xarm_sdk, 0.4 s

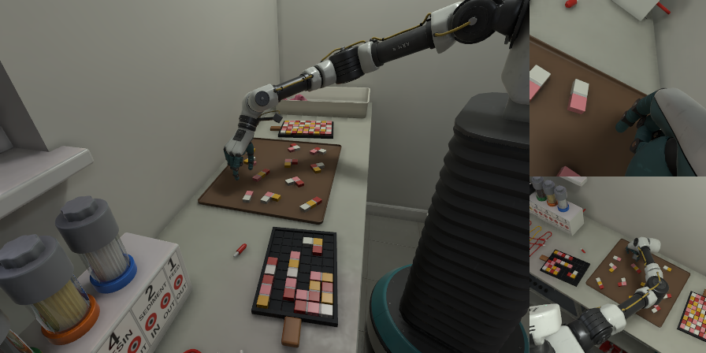R 385 -662 51, 2 0 -100, 99 13 2, 39, tips 15 10 124, 15 83 126, 6 44 75, -10 40 67, -21 39 60. Base. Camera 914 -64 526, -61 -58 -53, -66 75 -7
arm.set_servo_cartesian([385.0, -662.4, 50.6, 178.8, 0.1, 97.2])
arm.set_gripper_position(342)
arm.move_thumb(15.2, 10.0, 124.5)
arm.move_index(15.4, 83.3, 125.6)
arm.move_middle(6.4, 43.9, 74.6)
arm.move_ring(-9.7, 40.4, 66.5)
arm.move_little(-21.4, 39.0, 59.9)
base.move(0.0, 0.0, 0.0)

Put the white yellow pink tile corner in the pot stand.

arm.set_servo_cartesian([384.3, -662.2, 50.6, 178.8, 0.1, 97.2])
arm.set_gripper_position(343)
arm.move_thumb(15.4, 9.7, 124.4)
arm.move_index(15.4, 83.5, 125.6)
arm.move_middle(6.4, 43.9, 74.7)
arm.move_ring(-9.7, 40.4, 66.6)
arm.move_little(-21.2, 39.0, 60.0)
base.move(-11.7, -12.4, -1.1)
